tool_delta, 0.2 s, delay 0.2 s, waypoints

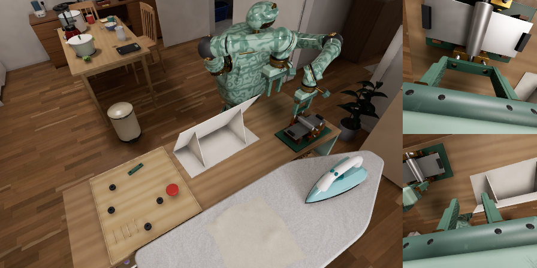R 258 561 772, 0 100 0, -86 0 -51, 42. L 454 759 878, 0 100 1, -85 0 -52, 79. Base. Camera 889, -5 72 69, 100 6 0

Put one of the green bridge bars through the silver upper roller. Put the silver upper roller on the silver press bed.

R499500500 L500503509499500499490 B500500500
